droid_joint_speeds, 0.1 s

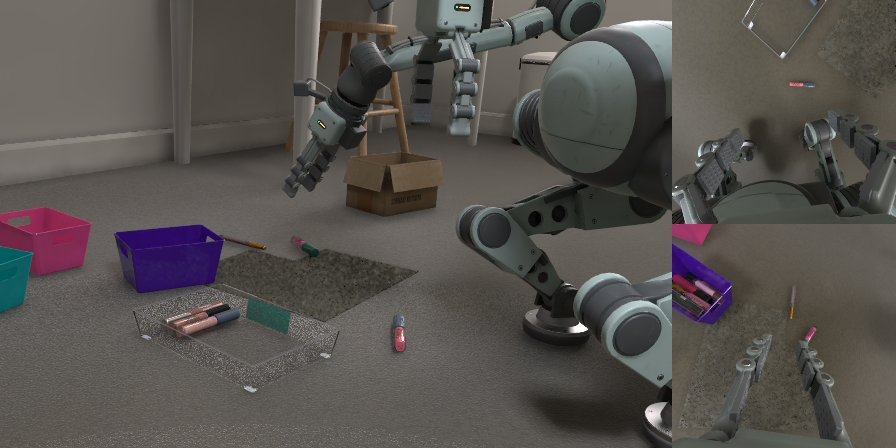R joints -1 25 -9 79 -8 -61 64, 494 -457 153, 32 -45 -83, -75 -66 7, 39. L joints 33 6 -67 95 33 -101 70, 400 -79 296, 0 0 -100, 0 -100 0, 116. Torso joints 22. Camera 693 707 391, -21 -94 -25, -98 21 5

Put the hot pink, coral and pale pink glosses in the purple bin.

[-0.11, -0.24, 0.22, -0.13, -0.38, 0.01, 0.70, 0.64, 0.00, 0.00, 0.00, 0.00, 0.00, 0.00, 0.00, 0.00, 0.001]
